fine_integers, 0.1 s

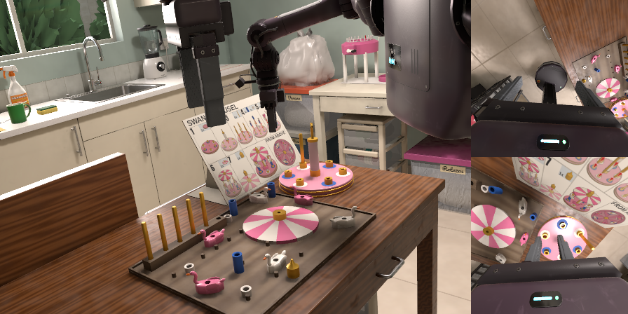R 275 -677 217, -1 0 -100, -23 -97 1, 32. L 444 159 478, 0 0 -100, 21 -98 0, 110. Base. Camera 424 702 586, -1 -95 -31, -99 6 -13
27471,-67721,21657,31161,-3595,-106,3187,44426,15943,47774,-31203,-3291,43,11000,0,0,0

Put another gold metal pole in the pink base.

31131,-63876,21481,31208,-3487,-13,3187,44432,15902,47778,-31210,-3289,36,11000,6,-1,1
